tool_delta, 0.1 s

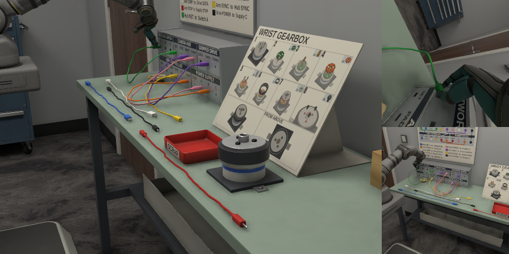R -151 292 2071, 38 90 22, -38 -7 92, 3, tips 14 28 104, 14 49 105, 5 38 52. Base. Camera 1224, -1 30 96, 100 4 0

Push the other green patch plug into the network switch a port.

R490497505500499501497t503529486i505472484m500500500 B500500500
